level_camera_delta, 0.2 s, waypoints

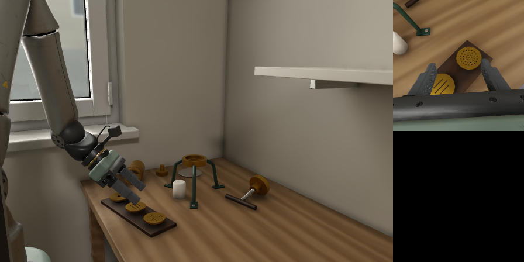R -145 328 743, 74 67 0, 0 0 -100, 70. Base. Camera 411, 0 22 98, 100 -2 0

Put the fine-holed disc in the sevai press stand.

R520520490500500499500 B499500500
